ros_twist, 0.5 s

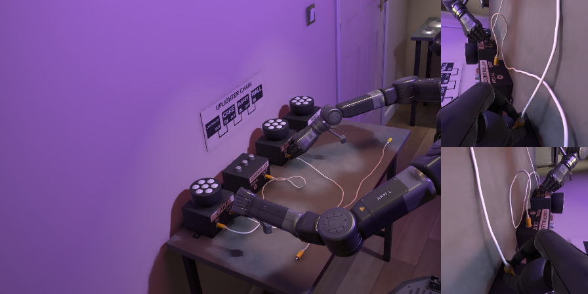R 658 -85 42, 70 2 -72, -3 100 0, 2, tips 16 35 125, 16 58 127, 6 45 63, -10 43 57, -22 41 51. L 665 317 41, 70 -2 -72, 3 100 0, 2, tips 16 -34 125, 16 -58 126, 7 -45 63, -10 -43 57, -22 -41 51. Base. Camera -81 1257 962, 56 -68 -48, -81 -56 -14

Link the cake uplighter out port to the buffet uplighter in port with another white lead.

right_twist: {linear: {x: 0.006, y: -0.001, z: 0.000}, angular: {x: 0.00, y: 0.00, z: 0.00}}
right_gripper: {position: 0.000}
right_thumb: {thumb_x: -0.001, thumb_y: 0.013, thumb_z: -0.006}
right_index: {index_x: 0.003, index_y: -0.013, index_z: -0.006}
right_middle: {middle_x: 0.000, middle_y: 0.000, middle_z: 0.000}
right_ring: {ring_x: 0.000, ring_y: 0.000, ring_z: -0.002}
right_little: {little_x: 0.000, little_y: 0.000, little_z: 0.000}
left_twist: {linear: {x: 0.000, y: 0.000, z: 0.000}, angular: {x: 0.00, y: 0.00, z: 0.00}}
left_gripper: {position: 0.000}
left_thumb: {thumb_x: 0.002, thumb_y: -0.014, thumb_z: -0.007}
left_index: {index_x: 0.003, index_y: 0.013, index_z: -0.007}
left_middle: {middle_x: -0.001, middle_y: 0.000, middle_z: 0.000}
left_ring: {ring_x: 0.000, ring_y: 0.000, ring_z: -0.002}
left_little: {little_x: 0.000, little_y: 0.000, little_z: 0.000}
cmd_vel: {linear: {x: 0.000, y: 0.000}, angular: {z: 0.000}}
